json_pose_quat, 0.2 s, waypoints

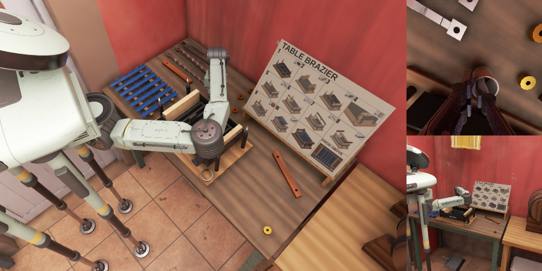R 702 76 46, 0 0 -100, 71 -71 0, 5. Base. Camera 281 -621 1022, 25 48 -84, 89 -46 0
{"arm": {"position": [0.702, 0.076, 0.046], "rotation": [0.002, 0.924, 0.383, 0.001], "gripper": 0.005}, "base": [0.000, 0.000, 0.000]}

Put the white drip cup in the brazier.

{"arm": {"position": [0.701, 0.074, 0.066], "gripper": 0.000}}
